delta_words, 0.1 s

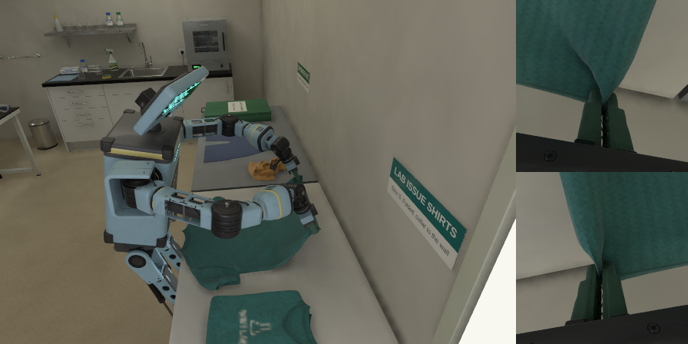R 199 864 1023, 43 90 3, -10 1 100, 4. L 176 862 1425, 44 90 4, -9 0 100, 4. Base. Camera 1042, -2 50 87, 100 3 0

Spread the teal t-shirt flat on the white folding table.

R right 16 down 28 away 1 tipright 3 close 4 L right 17 down 28 away 1 tipright 2 open 2 B500500500
